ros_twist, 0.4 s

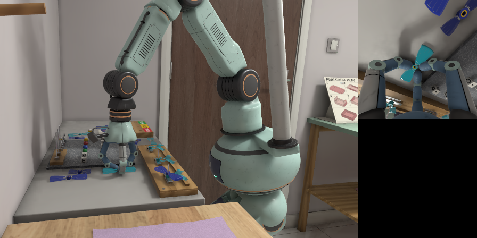R 375 210 -1, 1 0 -100, 20 -98 0, 15, tips 0 -20 132, 11 6 133, -12 7 132. Base. Camera 333 1022 314, -15 -97 -19, -99 14 4

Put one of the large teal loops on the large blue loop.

twist: {linear: {x: 0.000, y: 0.000, z: 0.000}, angular: {x: 0.00, y: 0.00, z: 0.00}}
gripper: {position: 0.007}
thumb: {thumb_x: 0.000, thumb_y: 0.000, thumb_z: 0.000}
index: {index_x: -0.011, index_y: -0.006, index_z: 0.000}
middle: {middle_x: 0.011, middle_y: -0.006, middle_z: 0.000}
cmd_vel: {linear: {x: 0.000, y: 0.000}, angular: {z: 0.000}}
